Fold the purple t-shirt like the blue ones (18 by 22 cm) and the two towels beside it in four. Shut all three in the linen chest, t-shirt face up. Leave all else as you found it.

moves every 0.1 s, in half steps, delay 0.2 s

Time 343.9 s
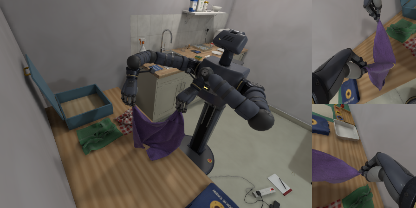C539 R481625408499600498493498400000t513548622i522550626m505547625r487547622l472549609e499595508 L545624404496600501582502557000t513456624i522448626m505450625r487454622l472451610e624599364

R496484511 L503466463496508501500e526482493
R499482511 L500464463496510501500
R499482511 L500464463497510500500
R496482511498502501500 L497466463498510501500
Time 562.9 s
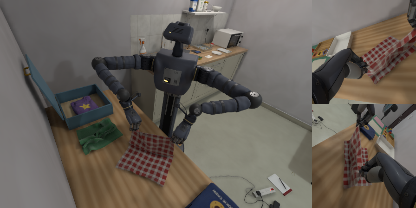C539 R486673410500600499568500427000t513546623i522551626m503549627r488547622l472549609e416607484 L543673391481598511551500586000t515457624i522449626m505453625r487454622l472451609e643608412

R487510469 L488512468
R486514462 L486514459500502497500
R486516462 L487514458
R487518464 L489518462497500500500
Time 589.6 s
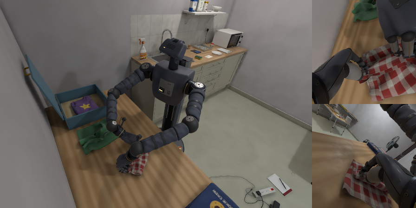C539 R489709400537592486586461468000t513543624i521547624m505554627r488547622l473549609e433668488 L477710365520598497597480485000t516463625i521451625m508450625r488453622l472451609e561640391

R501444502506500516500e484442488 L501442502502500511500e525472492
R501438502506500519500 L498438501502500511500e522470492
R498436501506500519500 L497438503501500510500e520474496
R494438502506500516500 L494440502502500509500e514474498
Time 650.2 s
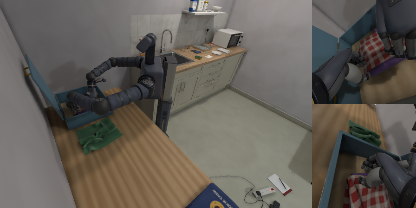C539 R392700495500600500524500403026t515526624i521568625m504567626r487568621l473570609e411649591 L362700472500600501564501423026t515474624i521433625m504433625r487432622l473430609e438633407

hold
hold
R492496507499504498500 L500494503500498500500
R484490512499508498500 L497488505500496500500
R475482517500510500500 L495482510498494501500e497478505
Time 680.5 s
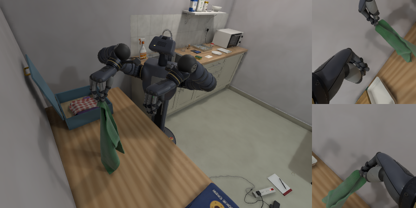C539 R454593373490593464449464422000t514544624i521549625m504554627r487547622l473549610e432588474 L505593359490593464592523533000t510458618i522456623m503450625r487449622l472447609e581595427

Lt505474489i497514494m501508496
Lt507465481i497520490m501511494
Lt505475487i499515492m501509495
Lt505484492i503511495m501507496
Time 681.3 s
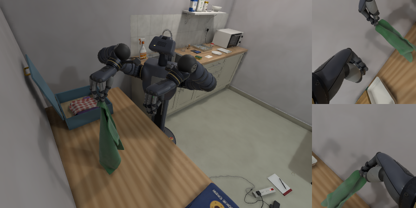C539 R454593373490593464449464422000t514544624i521549625m504555627r487547622l473549610e432588474 L505593359490593464592523533000t509456619i518454624m503450625r487449622l472447609e581595427

hold
Lt502492498i499506498m500503499
Lt504474489i497514493m500508496
Lt506465481i497519489m501511494
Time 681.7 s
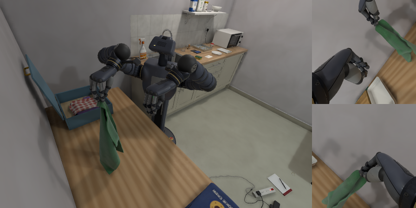C539 R454593373490593464449464422000t514544624i521549625m504555627r487547622l473549610e432588474 L505593359490593464592523533000t512464620i523451625m504450625r487449622l472447609e581595427

Lt505475487i500515492m501508495
Lt506484492i503510496m502506497
Lt505492496i504505498m502504498
Lt503500499i503500500m501502499
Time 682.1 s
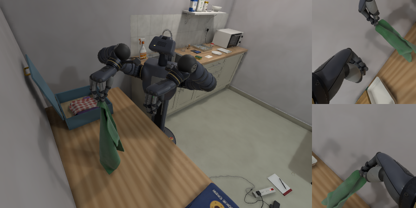C539 R454593373490593464449464422000t514544624i521549625m504555627r487547622l473549610e432588474 L505593359490593464592523533000t510456619i518454623m502451625r487449622l472447609e581595427

Lt500509503i499493503m500499500
Lt500509503i499493503
hold
Lt502492498i499506498m501503499
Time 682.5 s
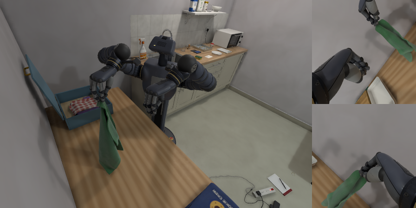C539 R454593373490593464449464422000t514544624i521549625m504555628r487547622l473549610e432588474 L505593359490593464592523533000t512459619i523452625m503450625r487449622l472447609e581595427

Lt503480492i498512494m501506497
L501500502503500500500t503488496i499503499m501500499r500495501l499495501
R501498502501498502500 L501502502507498502500t501508502i499487502m500490501r500488501l498488501
R503498503501496502500 L503506500511496504500t500522504i500477503m499479502r500484500l499481500
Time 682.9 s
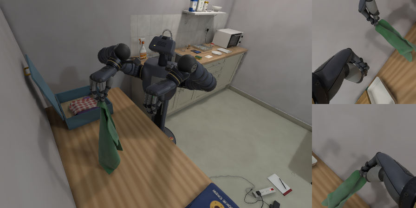C539 R454593373490593464449464422000t514544624i521549625m504555628r487547622l473549610e432588474 L505593359490593464592523533000t513458620i523453624m504451625r487449622l472447609e581595427

R504498505503496500500 L503508500515496503500t500524504i500479501m500483500r500483500l501486500
R503498503503496500500 L503510500517496504500t500516502i500483500m500486500r500488499l501491499
R503498503501496502500i497476487 L501510502517496504500i499491499l501495499
R504498505501494502500 L506512500517496504500
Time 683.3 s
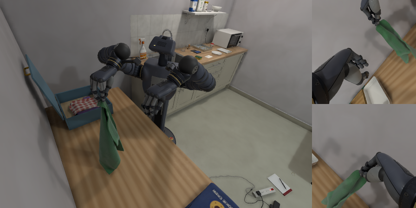C539 R455592374490593465451465420000t514544624i521549625m504554627r487547622l473549610e432588474 L506594359489595472590522537024t514473623i523435628m503434626r487433622l471430610e580595427

R505498506503494500500 L506514500517496504500t501500501i499500499
R504498505503496500500 L503514500517496504500t501499501i499501499
R504498505503496500500 L501514502517496504500
R504498505503496500500 L503514500517494504500
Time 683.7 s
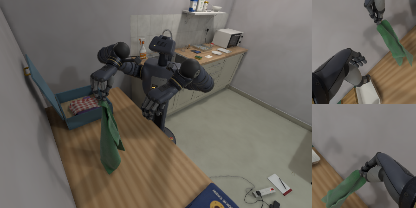C539 R456592375491594466454466418000t514544624i521549625m504554627r487547622l473549610e431588474 L507597360486598484589520542038t514480623i522427627m504428625r487427621l472426609e578597426

R504498505501496502500 L504514502517494504500
R505500506501494502500 L504516502515496505500
R505500506503494500500 L503518500515496505500
R505500506503496500500 L503518500517496504500
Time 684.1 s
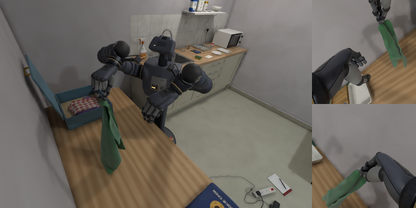C539 R456592375491594468457467416000t514544624i521549625m504554627r487547622l473549610e431588474 L507600360483599496586516548036t515479624i521428626m504428625r487427621l472425609e576598426

R505498506504496502500 L503518500517496504500
R505498506504496502500 L502520499517496504500
R505498506501496502500 L503520500517496504500
R505498506501496502500 L501520502517496504500
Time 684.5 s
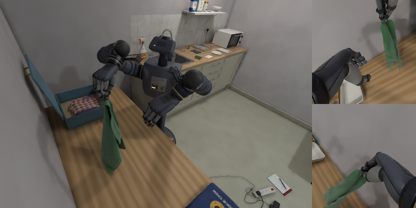C539 R458592377492595470461469414000t514544624i521549625m503554627r487547622l473549610e431588474 L507604361480598508584513552036t515479624i521428626m504428625r487427621l472425609e576601424

R507498508503494500500 L501520502517496504500
R507500508503494500500 L500522500517496504500
R505500506501496502500 L502522499517494504500
R505500506501496502500 L500522500517496504500
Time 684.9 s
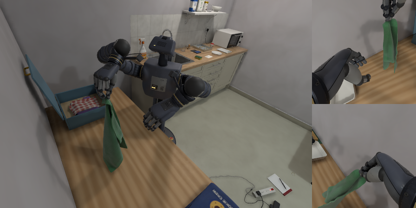C539 R459592378492595471464470412000t514544624i521549625m503554627r487547622l473549610e431588475 L508609361476595520582509557036t515479624i521428626m504428625r487427621l472425609e575603423

R505498506503496500500 L503522500517496504500
R505498506503496500500 L501522502517496504500
R507498508503496500500 L500524500515496505500
R507500508503494500500 L500524500514494507500
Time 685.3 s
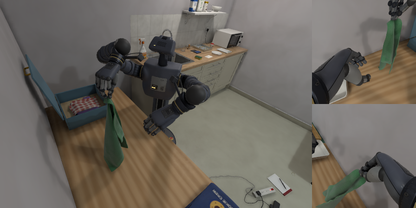C539 R460592379492596472467471410000t514544624i521549625m503554627r487547622l473549610e430588475 L508613361472591531580504560036t515479624i521428626m504428625r487427621l472425609e574607422

R507500508503492503500 L501524502515494508500
R507500508503492503500 L500526503513494509500e533524495
R508500509503492500500 L498528504512492511500
R508502509503492500500 L498530507512492511500
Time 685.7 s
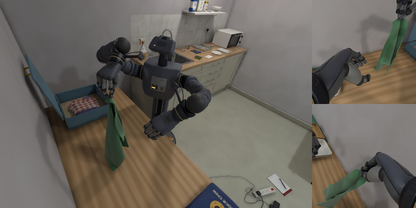C539 R462592381492596474472473408000t514544624i521549625m503554627r487547622l473549610e430588475 L507619362465584541577500564036t515479624i521428626m504428625r487427621l472425609e579613420

R509502508504492502500 L495532510510492512500
R509502508504490502500 L494532511510492512500
R508502509503490500500 L494534511512494511500
R508504509503492500500 L494532511511494509500
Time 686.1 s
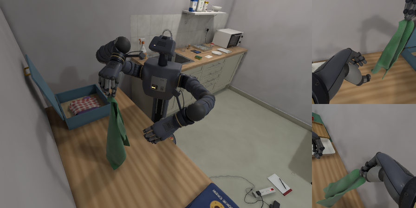C539 R463592383493597476478475406000t514544624i521549625m503554627r487547622l473549610e429589476 L506626364456577545573501569036t515479624i521428626m504428625r487427621l472425609e588621419

R508504509503494500500 L492532512509492511500
R508504509501492502500 L492532512509492511500
R508502509503492503500 L492532512511494509500
R508502509504494502500 L491532513511494509500
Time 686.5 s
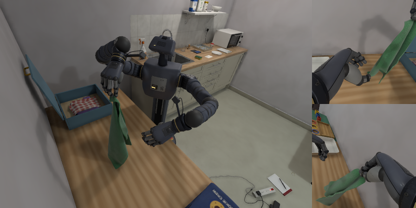C539 R465593385494597477484477404000t515544624i521549625m503554627r487547622l473549610e428589476 L504632366448570549569501572036t515479624i521428626m504428625r487427621l472425609e593627419

R508504509503494500500 L492532512509494511500e526524506
R507504508503492500500 L492530512508494509500
R507502508501494502500 L494526511507496508500
R505500506500496500500 L494520508505498506500
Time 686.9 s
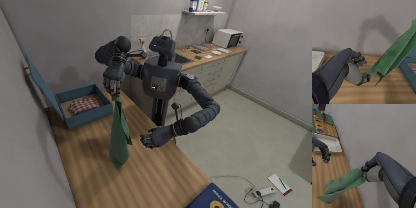C539 R467595387494598479490479403000t515544624i521549625m503554627r487547622l473549610e427590476 L502640369440562551565501576036t515479624i521428626m504428625r487427621l472425609e599634420

R503500503 L498512504503498503500
R501500502501498502500 L498506501501498502500
Re501494504 L498502501
R501500502500500500500
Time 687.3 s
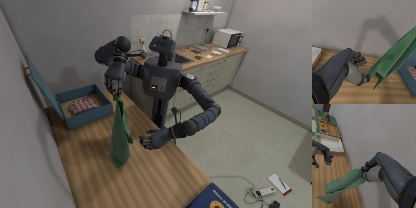C539 R468595388494598480493479402000t515544624i521549625m503554627r487547622l473549610e426590476 L501644371437558552563500577036t515479624i521428626m504428625r487427621l472425609e601637420

hold
hold
hold
hold
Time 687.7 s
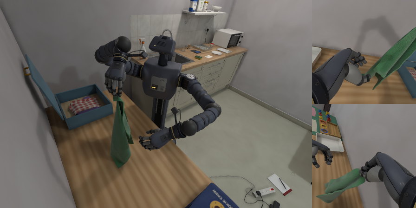C539 R468595388494598480493479402000t515544624i521549625m503554627r487547622l473549610e426589477 L501644371436557552563500577036t515479624i521428626m504428625r487427621l472425609e601637420

hold
hold
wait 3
L493502504500504500500t500497500i500505500m500504500r500503500l500504500
L484508506500510500500t500495500m500505500r500505500l500505500
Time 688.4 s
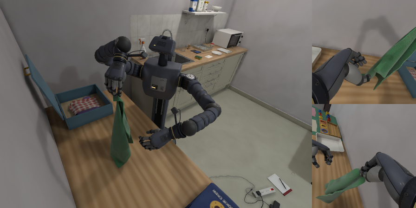C539 R468595388494598480493480402000t515544624i521549625m503554627r487547622l473549610e426589477 L501644371436557552563500577036t515479624i521428626m504428625r487427621l472425609e601637420

L475512508502514499500
L468516509500518500500t501491498i500506498m500502499
L464516510500520500500t500499500i500500499m500501500
L465516512500520500500i500499500
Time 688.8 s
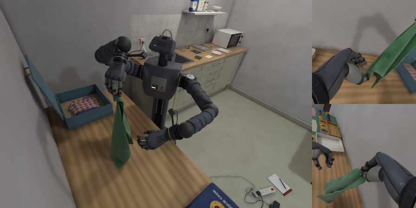C539 R468595388494598480493479402000t515544624i521549625m503554627r487547622l473549610e426589477 L497646372441557557570500572027t515474624i521433626m504432625r487431621l472430609e596638419

L465516512500520500500
L465516512500520500500
L469514511500518500500
L474512509500516500500
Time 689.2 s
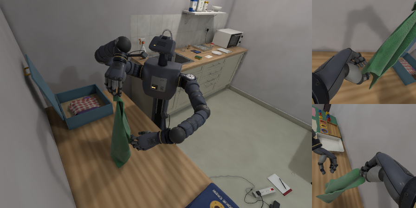C539 R468595388494598480493479402000t515544624i521549625m503554627r487547622l473549610e426589477 L488650375452557567581500558026t515473624i521433625m504433625r487432621l472430609e581640417

L480510507500512500500
L485506505500508500500
hold
hold
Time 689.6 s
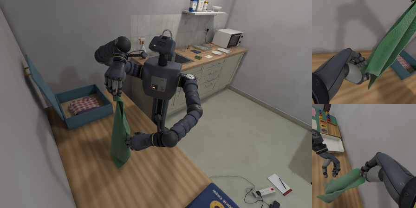C539 R468595388494598480493479402000t515544624i521549625m503554627r487547622l473549610e426589477 L484653377459557571587500550026t515473624i521433625m504433625r487432621l472430609e571639417

hold
hold
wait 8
L497502503
L493506504
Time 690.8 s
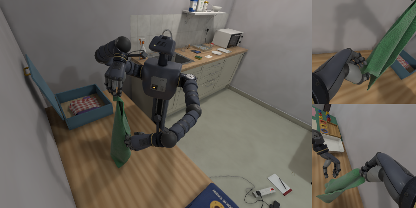C539 R468595388494598480493479402000t515544624i521549625m503554627r487547622l473549610e426589477 L484653377459557571587500550026t515473624i521433625m504433625r487432621l472430609e571639417

L491510505
L488510508
L487512509
L488512510
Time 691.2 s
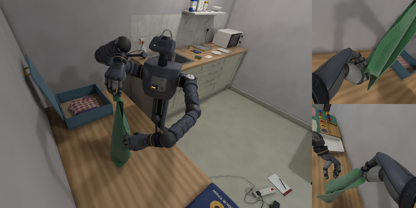C539 R468595388494598480493479402000t515544624i521549625m503554627r487547622l473549610e426589477 L482654378459557571587500550026t515474624i521433625m504433625r487432621l472430609e570640417

L491512511
L492512512
L493512514
L495510515
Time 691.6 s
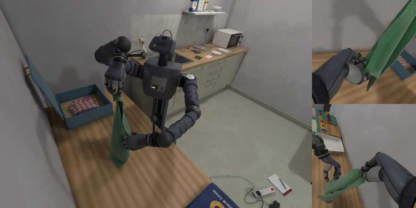C539 R468595388494598480493479402000t515544624i521549625m503554627r487547622l473549610e426589477 L480657380459557571587500550026t515474624i521433625m504433625r487432621l472430609e570642417

L496508514e516502500
L498508513
L499504508
L501504507
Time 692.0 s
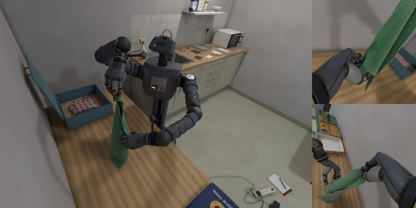C539 R468595388494598480493480402000t515544624i521549625m503554627r487547622l473549610e426590477 L478659383459557571587500550026t515474624i521433625m504433625r487432621l472430609e574644417

hold
hold
hold
hold
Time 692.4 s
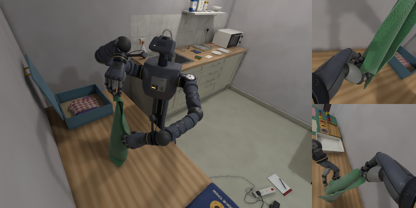C539 R468595388494598480493479402000t515544624i521549625m503554627r487547622l473549610e426589477 L478660384459557571587500550026t515474624i521433625m504433625r487432621l472430609e575645417

hold
hold
hold
hold
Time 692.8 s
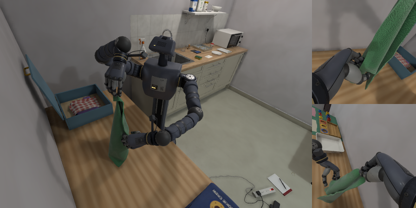C539 R468595388494598480493479402000t515544624i521549625m503554627r487547622l473549610e426589477 L478660384459557571587500550026t515474624i521433625m504433625r487432621l472430609e575645417

hold
hold
hold
hold
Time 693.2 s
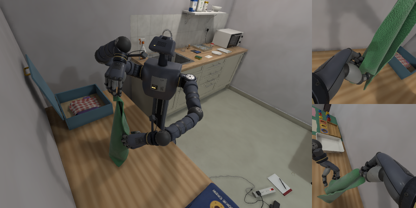C539 R468595388494598480493479402000t515544624i521549625m503554627r487547622l473549610e426589477 L478660384459557571587500550026t515474624i521433625m504433625r487432621l472430609e575645417

hold
L498494504
L497490505
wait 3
Lt500496500i500505500m500505500r500504500l501505500
